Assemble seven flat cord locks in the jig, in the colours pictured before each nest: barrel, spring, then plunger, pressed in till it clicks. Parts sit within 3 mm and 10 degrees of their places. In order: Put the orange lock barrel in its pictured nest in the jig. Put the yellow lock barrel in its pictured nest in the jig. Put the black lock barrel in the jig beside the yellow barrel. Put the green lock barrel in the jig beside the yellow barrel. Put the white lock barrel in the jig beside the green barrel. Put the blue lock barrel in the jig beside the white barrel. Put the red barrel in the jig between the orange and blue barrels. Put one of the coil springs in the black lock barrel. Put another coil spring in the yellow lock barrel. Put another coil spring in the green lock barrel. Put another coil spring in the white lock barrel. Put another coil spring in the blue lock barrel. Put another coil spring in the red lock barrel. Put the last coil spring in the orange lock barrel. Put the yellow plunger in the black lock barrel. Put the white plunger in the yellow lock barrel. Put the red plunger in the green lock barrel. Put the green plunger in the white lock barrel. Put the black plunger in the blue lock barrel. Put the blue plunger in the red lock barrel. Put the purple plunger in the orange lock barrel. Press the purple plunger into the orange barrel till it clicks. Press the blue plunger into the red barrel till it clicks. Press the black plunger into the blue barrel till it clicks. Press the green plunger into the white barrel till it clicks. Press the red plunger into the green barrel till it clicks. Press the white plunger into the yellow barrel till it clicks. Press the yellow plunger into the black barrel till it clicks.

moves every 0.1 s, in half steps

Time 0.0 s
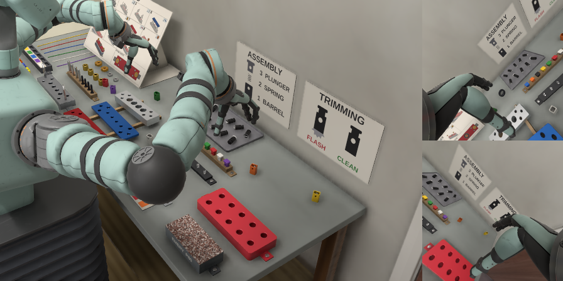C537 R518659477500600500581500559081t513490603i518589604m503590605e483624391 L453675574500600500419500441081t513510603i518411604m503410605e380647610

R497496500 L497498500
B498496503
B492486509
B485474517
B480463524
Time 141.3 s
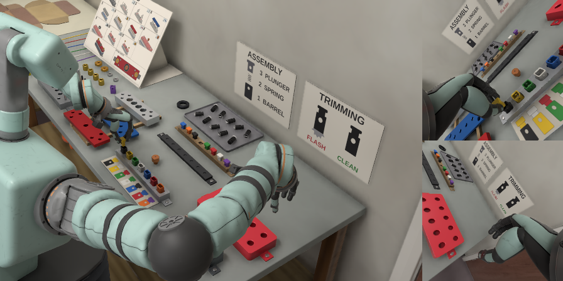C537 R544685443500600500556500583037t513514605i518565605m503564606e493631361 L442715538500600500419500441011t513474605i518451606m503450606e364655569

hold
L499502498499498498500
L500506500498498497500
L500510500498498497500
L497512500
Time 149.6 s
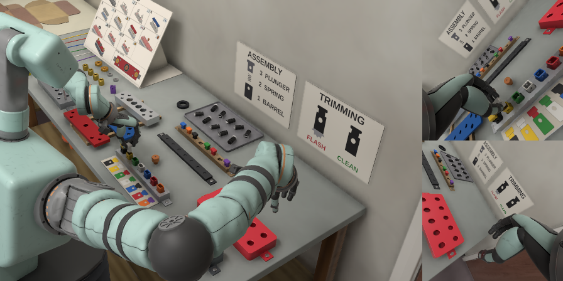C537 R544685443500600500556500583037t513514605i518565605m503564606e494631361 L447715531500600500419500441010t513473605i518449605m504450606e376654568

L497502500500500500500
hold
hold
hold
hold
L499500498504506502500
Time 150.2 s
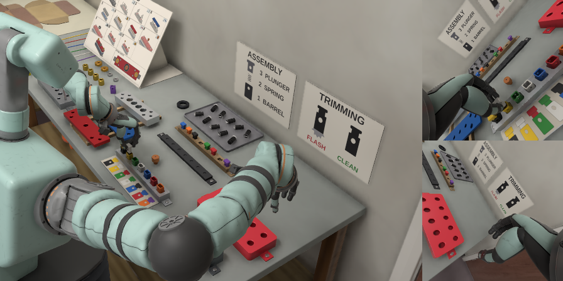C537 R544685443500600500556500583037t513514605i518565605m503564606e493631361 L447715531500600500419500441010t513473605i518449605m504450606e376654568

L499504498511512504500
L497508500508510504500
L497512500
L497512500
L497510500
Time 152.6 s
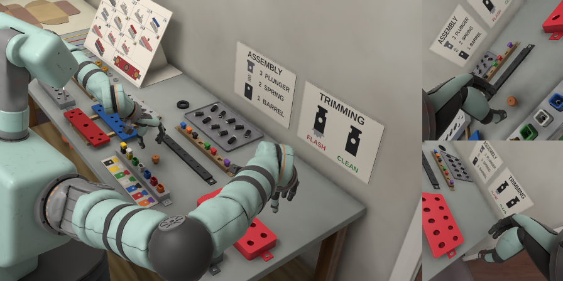C537 R544685443500600500556500583037t513514605i518565605m503564606e494631361 L466715533498600503416500445038t512486604i518436605m504435605e389656565

L600496513498496497500
L600496513
L597498513499496496500
L597498513499496496500
L592498514499498496500
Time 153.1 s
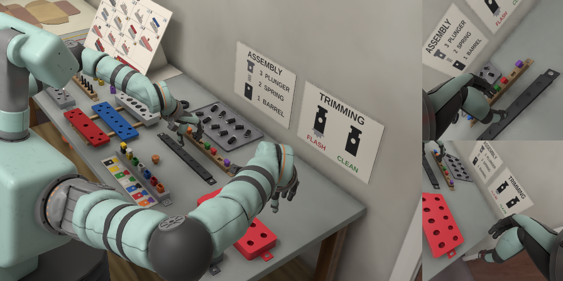C537 R544685443500600500556500583037t513514605i518565605m503564606e493631361 L494715537498600501419499442038t512486604i518436605m504435605e408660556

L580502511499498496500
L563508508499498496500
L539514506
L518518504
L506514501
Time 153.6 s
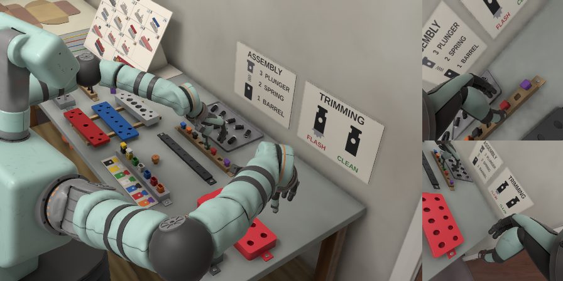C537 R544685443500600500556500583037t513514605i518565605m503564606e493631361 L509718539500600500419500441038t512486604i518436605m504435605e418665548

L500506500
hold
L497498500
hold
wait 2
L496506501t500495500i500505500m500505500
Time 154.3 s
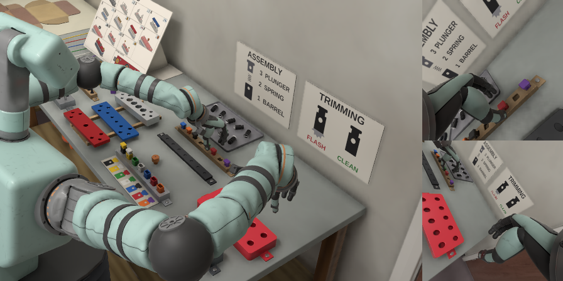C537 R544685443500600500556500583037t513514605i518565605m503564606e493631361 L510720539500600500419501441038t512486604i518436605m504435605e419666547

L494514499498500501500
L494514499t500495500i500505500
L496512501t500496500i500505500m500505500
L497508500t500496500i500505500m500504500
L497504500t500496500i500505500m500505500
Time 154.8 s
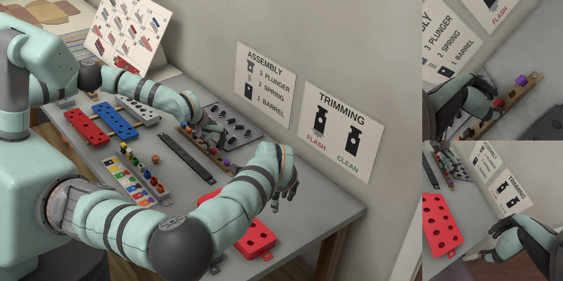C537 R544685443500600500556500583037t513514605i518565605m503564606e493631361 L509724539500600499419500441025t513480604i518443605m504442605e419668547

L497500500t500496500i500505500m500505500
Lt500496500i500505500m500505500
Lt500496500i500505500m500505500
Lt500496500i500505500m500505500
Lt500496500i500505500m500505500
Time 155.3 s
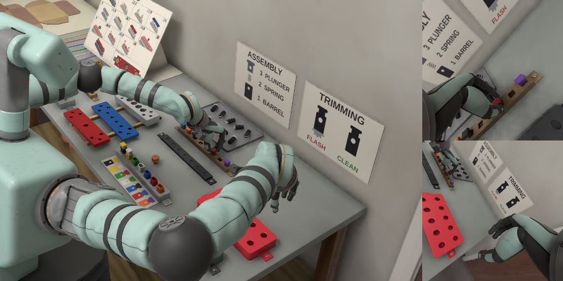C537 R544685443500600500556500583037t513514605i518565605m503564606e493631361 L509724539500600500419500441013t513475605i518450606m504449605e419668547

Lt500501500i500501500m500503500
L497486500t500495499i500503499m500500499
L494472499t501492498i500505498m500501499
L490452497
L482440496t501491498i499505498m500503499
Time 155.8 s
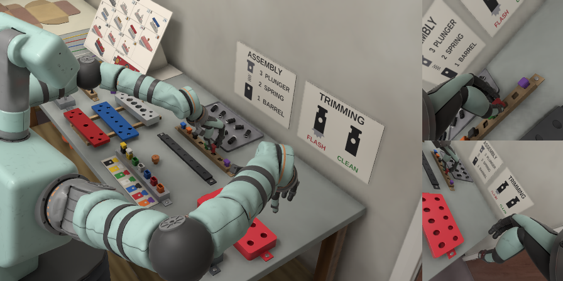C537 R544685443500600500556500583037t513514605i518565605m503564606e493631361 L509719539500600500419500441011t513474605i518451606m504450605e418665548

L453452487e473462525
L423472480
L409486478
L406494477
L405498476
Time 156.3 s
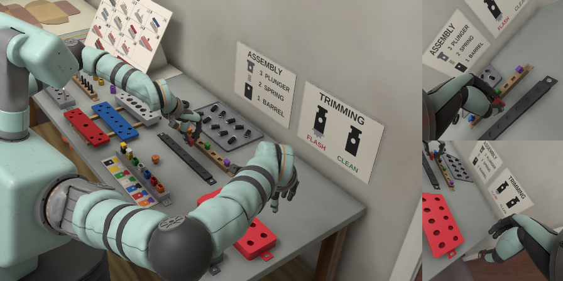C537 R544685443500600500556500583037t513514605i518565605m503564606e493631361 L490712534501600500419501441011t513474605i517451605m503450605e405657558

L407498475
L407498475
L407498475
L408498476
L415498479
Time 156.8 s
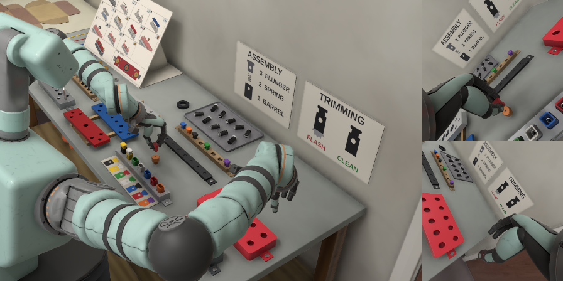C537 R544685443500600500556500583037t513514605i518565605m503564606e493631361 L465712527501600500419501441011t513474605i517451605m503450605e391653564

L426498480
L441502484
L466510491
L485518496
L496514498
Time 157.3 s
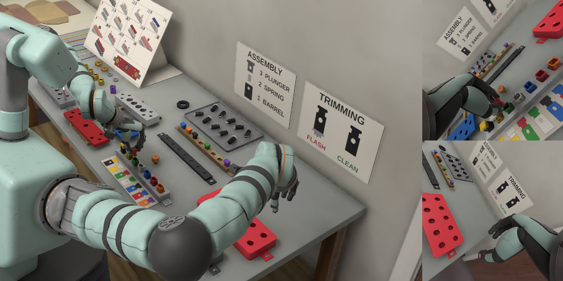C537 R544685443500600500556500583037t513514605i518565605m503564606e493631361 L452714524500600500419500441011t513474605i517451605m503450605e386653566

L497506500
hold
L497498500
hold
Lt500492497
hold
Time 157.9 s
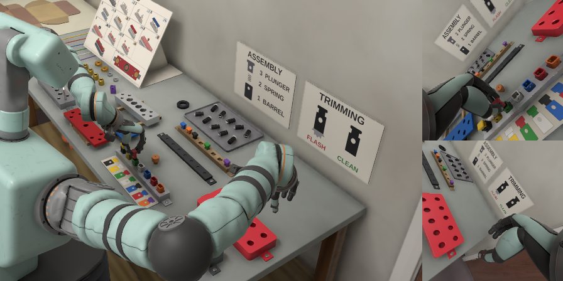C537 R544685443500600500556500583037t513514605i518565605m503564606e493631361 L452715524500600500419500441011t513474605i517451605m503450605e386654566

L497498500
hold
hold
L498502501502500499500
L498506501500500497500
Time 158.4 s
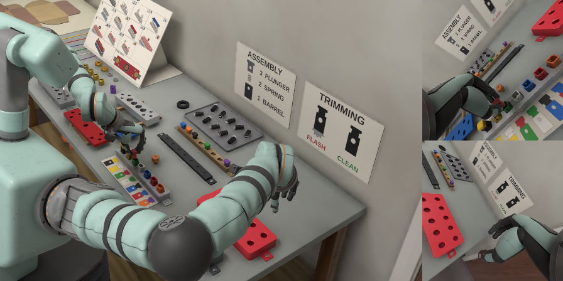C537 R544685443500600500556500583037t513514605i518565605m503564606e493631361 L452715524500600500419500441011t512474604i517451605m503450605e386654566

L500508500
L497510500
L497512500
L497510500
L497506500
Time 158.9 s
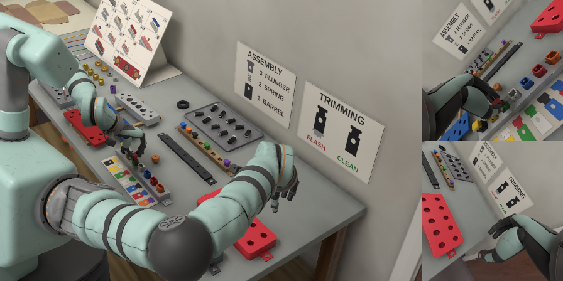C537 R544685443500600500556500583037t513514605i518565605m503564606e493631361 L452719524501600500419500441011t512474604i517451605m503450605e386657566

L497502500
hold
hold
Lt500494499i500504499m500502499
L497498500t500498500i500501500m500501500
Lt500501500i500499500m500499500
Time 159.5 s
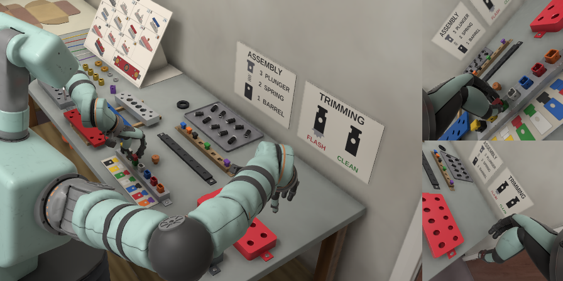C537 R544685443500600500556500583037t513514605i518565605m503564606e493631361 L452720524501600500419501441011t512474604i517451606m503450605e386658566

Lt500501500i500499500m500498500
Lt500502500i500498500m500498500
Lt500502500i500497500m500497500
L499486498t500506500i500493500m500493500
L503474500t500511500i500487500m500488500
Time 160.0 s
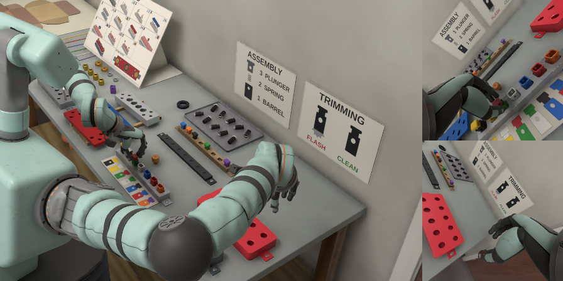C537 R544685443500600500556500583037t513514605i518565605m503564606e493631361 L452719524501600500419500441018t512477605i517447606m503446605e386657566

L523472511t500509500
L548476522t500505500m500493500
L569486529
L581494535
L585498537t501500500
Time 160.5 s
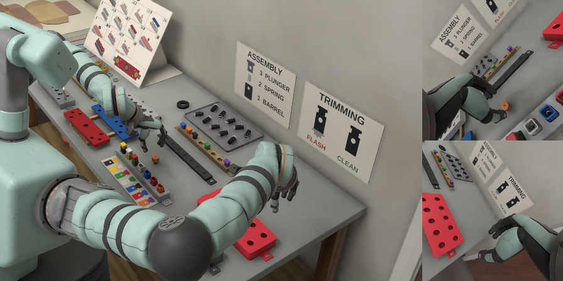C537 R544685443500600500556500583037t513514605i518565605m503564606e493631361 L467715530500600499419500441037t512486605i517436606m503436605e392656564

L585496537502500499500
L585496537
L586498536e551512475
L583498535
L578498535502500499500
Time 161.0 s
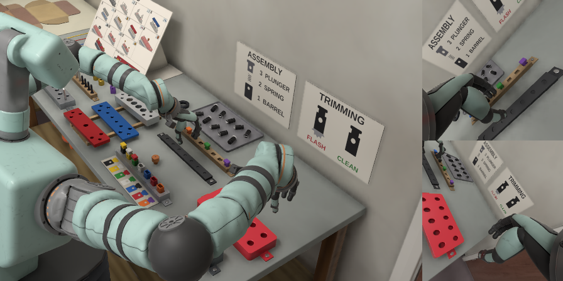C537 R544685443500600500556500583037t513514605i518565605m503564606e493631361 L492715540500600500419499441037t513486605i517436606m503436605e405659558

L566504528
L551510522
L531516515
L513518508
L502512503
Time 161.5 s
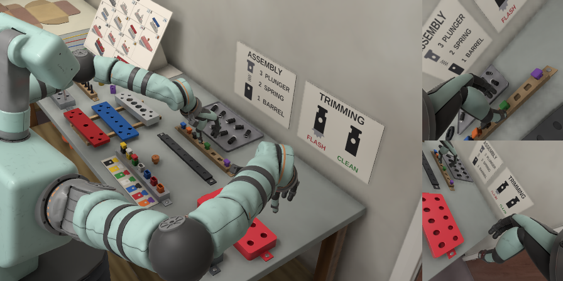C537 R544685443500600500556500583037t513514605i518565605m503564606e493631361 L504718546499600500419500441037t513486605i517435606m503436605e413664552

L498506501
L497502500
hold
hold
hold
hold
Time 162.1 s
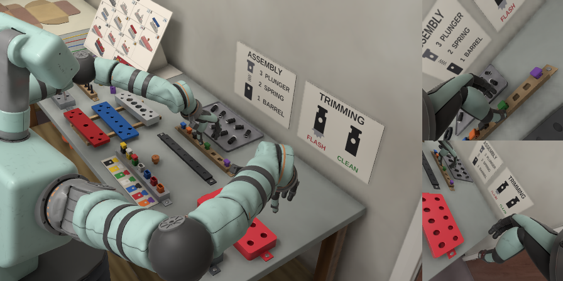C537 R544685443500600500556500583037t513514605i518565605m503564606e493631361 L505720546500600500419500441037t513486605i517436606m503436605e414665552

L497504500t500495500i500506500m500505500
L496512501
L496516501t500495500i500506500m500505500
L497514500t500496500i500507500m500505500
L497508500t500496500i500507500m500505500
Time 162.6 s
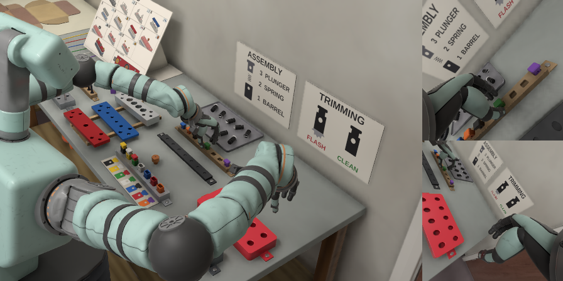C537 R544685443500600500556500583037t513514605i518565605m503564606e493631361 L504724546500600500419500441024t513480605i517444606m503442605e414667552

L497504500t500496500i500507500m500505500
Lt500496500i500507500m500505500
Lt500496500i500507500m500505500
Lt500495500i500507500m500505500
Lt500495500i500504500m500505500
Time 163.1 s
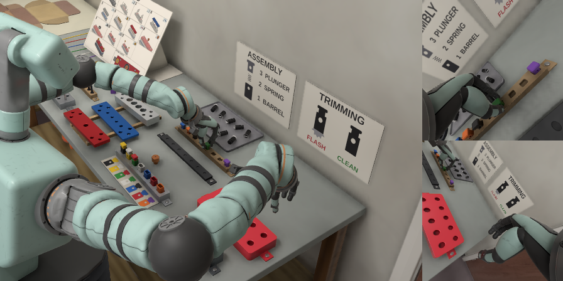C537 R544685443500600500556500583037t513514605i518565605m503564606e493631361 L504724546500600500419500441012t513476605i518451607m503449606e414668552

Lt499500500i500502499m500506500
L497496500t500498499i500503498m500502499
L496484498t500493498i500508498
L495468496t501489497i500509498
L486448495
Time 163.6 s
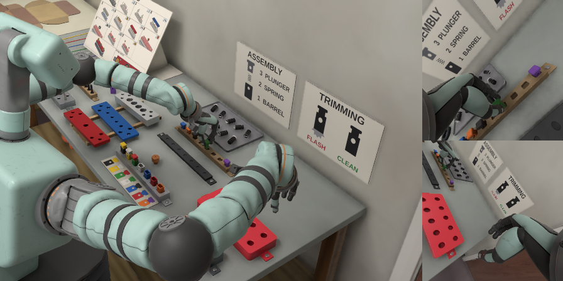C537 R544685443500600500556500583037t513514605i518565605m503564606e493631361 L504720545500600500419500441011t512475605i518453607m503451605e413666552

L473438487m500502499
L447454469e471464521
L424476454e460468527
L412490448498500501500
L411494447
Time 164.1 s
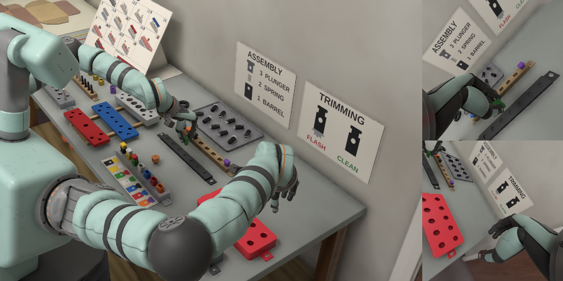C537 R544685443500600500556500583037t513514605i518565605m503564606e493631361 L487712535501600500419501441011t512475605i519453607m503450605e404657559

L411498447
L411498447
L414498447
L416498450
L425498456
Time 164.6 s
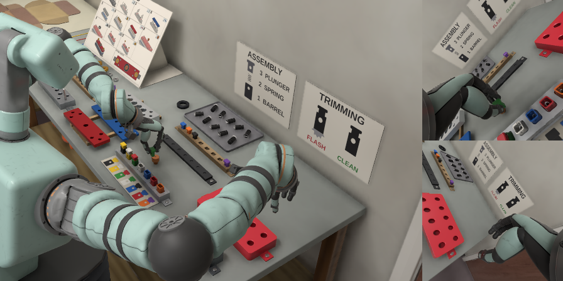C537 R544685443500600500556500583037t513514605i518565605m503564606e493631361 L464712521501600500419501441011t512475605i519453607m503450605e396652562

L440500462
L463508477
L484518492t503491498
L493516498
L497506500
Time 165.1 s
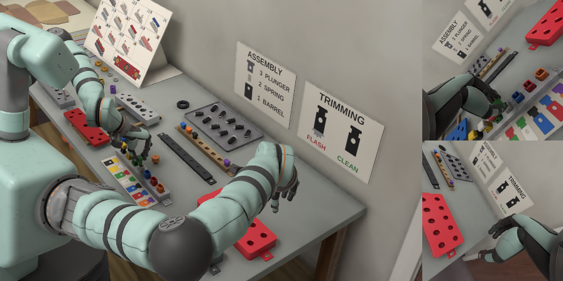C537 R544685443500600500556500583037t513514605i518565605m503564606e493631361 L457715517500600500419500441011t513475605i519453607m503451605e396652562

L497500500
hold
hold
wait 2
L497502502495494494500
L498506504490488487500
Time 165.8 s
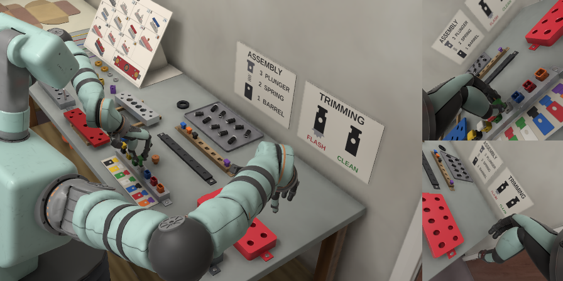C537 R544685443500600500556500583037t513514605i518565605m503564606e493631361 L457715517501600499420500440011t514475605i519453607m503451605e396653563

L498508504493492490500
L498510501
L497512500
L497510500
L497506500
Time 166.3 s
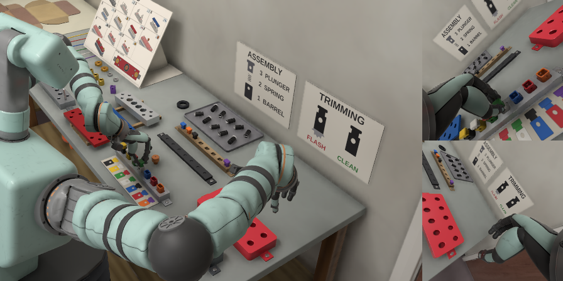C537 R544685443500600500556500583037t513514605i518565605m503564606e493631361 L458719517506600495423502437011t514475605i519453607m503451605e395657564

L497502500
L497500500
hold
hold
Lt501493499i499507498m500501500
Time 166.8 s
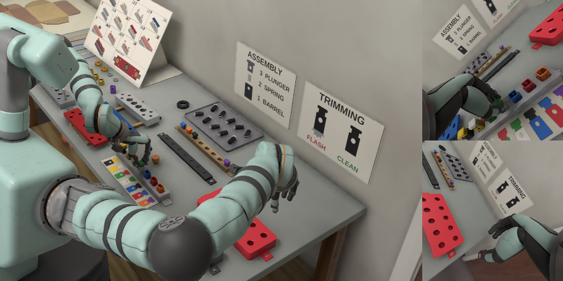C537 R544685443500600500556500583037t513514605i518565605m503564606e493631361 L458720517506600495423502437011t514475605i519453607m503451605e395658564

L497498500t500498500i499502500
Lt500501500i500499500m500499500
Lt500501500i500498500m500498500
Lt500502500i500496500m500497500
L497496500i500496500m500497500
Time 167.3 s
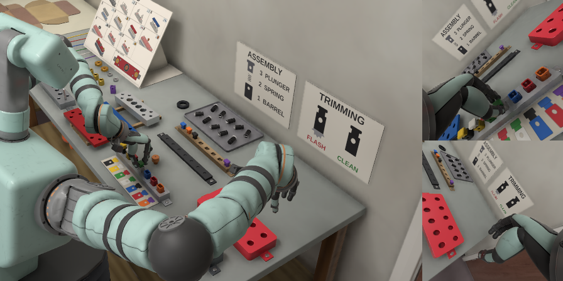C537 R544685443500600500556500583037t513514605i518565605m503564606e493631361 L458720517506600495423502437015t513478605i518453607m503449605e395658564

L497486500t500505500i500491500m500494500
L500476503t500511499i500480497m500490500
L515474521t500511499i500482498m500489500
L534476539501500502500t500506499i500488498
L549484556502502503500t500500499i500496500m500495500
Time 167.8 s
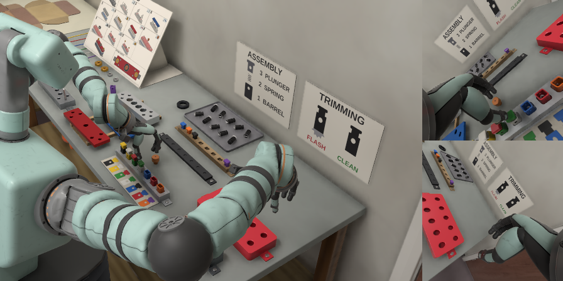C537 R544685443500600500556500583037t513514605i518565605m503564606e493631361 L463715523505600496422501437040t513488604i518435605m503437605e393655564

L557492567t500498500
L560496570503502500500t500498500i500501500
L560498570504504502500
L561498569504504502500
L561498569e523510491
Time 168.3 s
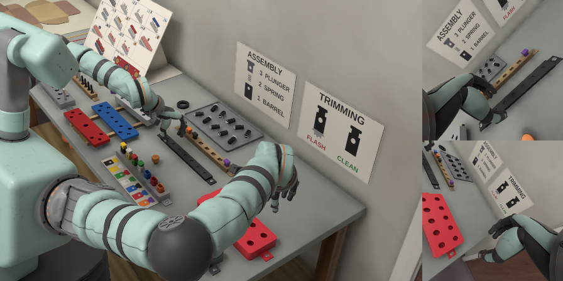C537 R544685443500600500556500583037t513514605i518565605m503564606e493631361 L479714541502600498421500439038t513486604i518435605m503435605e394658564

L558498569503502500500
L555498564504504502500
L546504556
L537510543
L522516526
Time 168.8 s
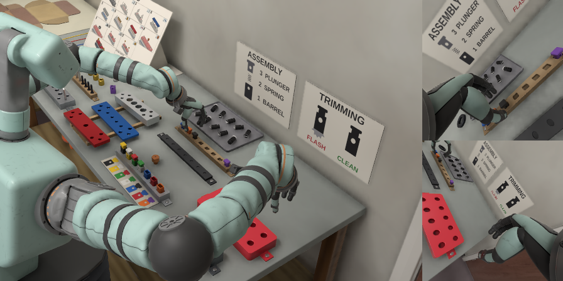C537 R544685443500600500556500583037t513514605i518565605m503564606e493631361 L494716558500600499420499441038t513486604i518435605m503435605e401661560

L510518513
L501512504502500499500
L498506501
L497502500
hold
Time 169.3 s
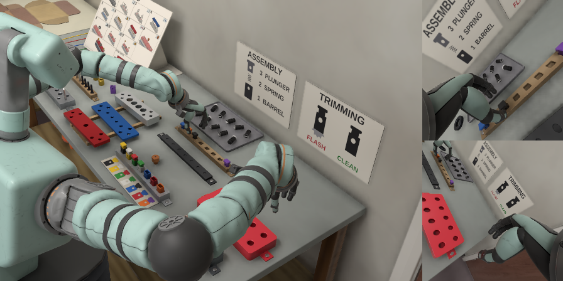C537 R544685443500600500556500583037t513514605i518565605m503564606e493631361 L495719559500600500420500441038t513486604i518435605m503435605e403664560

hold
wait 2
L497506500t500495500i500505500m500505500
L497514500500502500500
L497516500m500505500
L497512500t500496500i500504500m500505500
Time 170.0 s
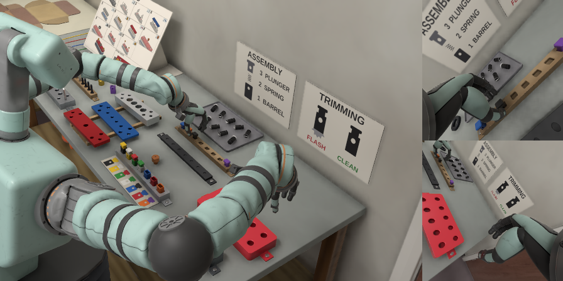C537 R544685443500600500556500583037t513514605i518565605m503564606e493631361 L495722559500600500419500441031t513483604i518439605m503439605e403665560

L497508500i500504500m500505500
L497504500t499497500i500504500m500505500
L496502498t499496500i500504500m500505500
Li500504500m500505500
Lt500496500i500504500m500505500
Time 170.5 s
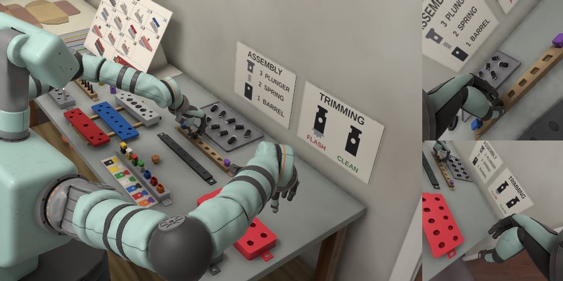C537 R544685443500600500556500583037t513514605i518565605m503564606e493631361 L495724559500600500419500441019t512478604i518445605m503447605e403667560

Lt500496500i500504500m500505500
Lt500496500i500505500m500505500
L498494501t500496500
L497484500t500501500i500505500m500500499
L496472498t500496499i499501499m500502499
